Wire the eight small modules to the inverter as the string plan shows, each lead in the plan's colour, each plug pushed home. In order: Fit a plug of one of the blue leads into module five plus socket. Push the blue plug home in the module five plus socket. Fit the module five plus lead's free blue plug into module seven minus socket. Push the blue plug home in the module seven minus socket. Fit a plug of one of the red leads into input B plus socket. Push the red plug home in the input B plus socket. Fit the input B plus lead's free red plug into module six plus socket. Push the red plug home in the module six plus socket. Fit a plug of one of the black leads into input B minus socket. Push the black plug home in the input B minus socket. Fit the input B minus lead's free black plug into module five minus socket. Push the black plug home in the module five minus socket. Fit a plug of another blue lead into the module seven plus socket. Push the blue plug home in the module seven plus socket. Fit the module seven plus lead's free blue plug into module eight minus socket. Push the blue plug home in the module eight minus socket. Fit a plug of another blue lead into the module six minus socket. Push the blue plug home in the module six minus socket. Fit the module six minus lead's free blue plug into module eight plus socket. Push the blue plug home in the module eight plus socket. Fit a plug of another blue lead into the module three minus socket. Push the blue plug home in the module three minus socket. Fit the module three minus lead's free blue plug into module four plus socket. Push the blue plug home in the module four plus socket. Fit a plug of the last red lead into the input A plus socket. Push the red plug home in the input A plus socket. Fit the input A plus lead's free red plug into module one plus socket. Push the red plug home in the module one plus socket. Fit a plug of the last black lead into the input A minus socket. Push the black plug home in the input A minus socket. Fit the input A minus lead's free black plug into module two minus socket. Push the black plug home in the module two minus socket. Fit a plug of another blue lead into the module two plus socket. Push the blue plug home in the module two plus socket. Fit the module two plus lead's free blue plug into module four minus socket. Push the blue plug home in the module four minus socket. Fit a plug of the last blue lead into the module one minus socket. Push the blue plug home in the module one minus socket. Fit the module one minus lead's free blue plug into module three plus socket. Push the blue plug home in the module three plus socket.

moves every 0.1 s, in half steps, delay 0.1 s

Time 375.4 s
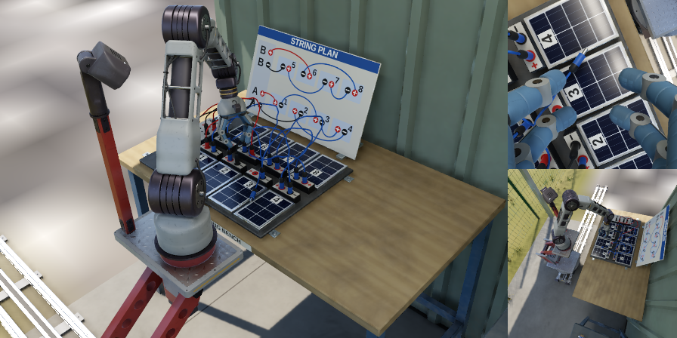C534 R474748653511594468407498463043t518471647i518530647m482523647r482477646e452628602

R525496486481492488500
R511498494490496494500
R503500499
hold
hold
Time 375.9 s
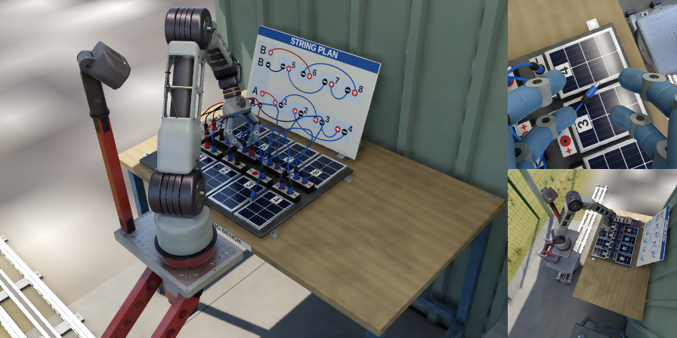C534 R480747649521587455409500458043t518471647i518530647m482523647r482477646e453631606

R505518509496510500500
R511536520492520499500
R519560534486532498500
R523572540481542499500
R528588548479548498500
